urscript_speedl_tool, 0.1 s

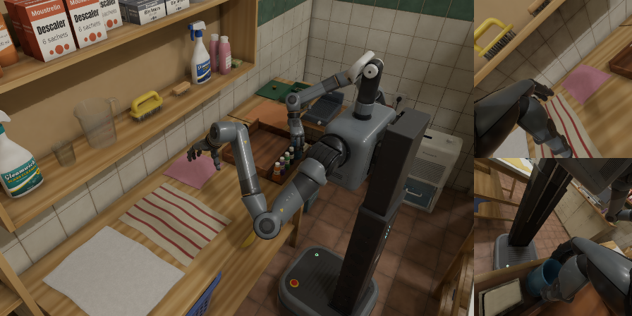R 299 1067 1445, 0 100 1, 10 1 -99, 50, tips 16 13 124, 27 80 125, 6 80 124, -14 43 57. L -123 885 1090, 0 100 0, 77 0 -64, 96, tips 17 13 122, 29 -106 123, 6 -107 125, -18 -107 121. Base. Camera 1969, 0 62 78, 100 0 0

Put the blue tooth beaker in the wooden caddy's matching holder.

speedl(in_tool([0.000, 0.000, 0.000, 0.00, 0.00, 0.00]), a=5) # right
rq_move(142) # right
set_thumb([-0.005, -0.045, 0.005]) # right
set_index([0.000, 0.020, 0.009]) # right
set_middle([0.000, 0.027, 0.006]) # right
set_ring([0.000, 0.000, 0.000]) # right
speedl(in_tool([0.000, 0.000, 0.000, 0.00, 0.00, 0.00]), a=5) # left
rq_move(0) # left
set_thumb([0.000, 0.000, 0.000]) # left
set_index([0.000, 0.000, 0.000]) # left
set_middle([0.000, 0.000, 0.000]) # left
set_ring([0.000, 0.000, 0.000]) # left
set_base([0.000, 0.000, 0.00])
